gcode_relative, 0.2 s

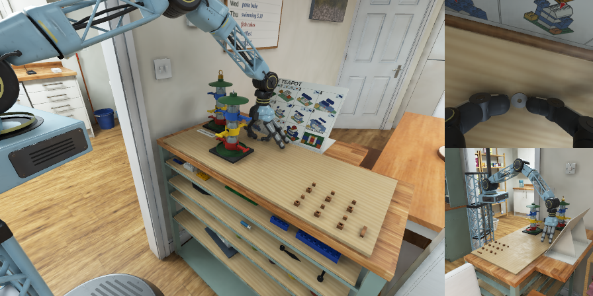R 810 -366 15, 0 0 -100, -13 -99 0, 20, tips 0 -24 158, 30 125 157, 0 19 160, -30 124 157. Camera -103 -609 471, 79 38 -48, 44 -90 1

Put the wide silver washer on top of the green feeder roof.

G91 G1 X-0.1 Y-0.1 Z0.0 A0.0 B0.0 C0.0 S12.0
M100 (thumb) 0.0 1.3 0.1
M100 (middle) 0.0 -2.7 0.0
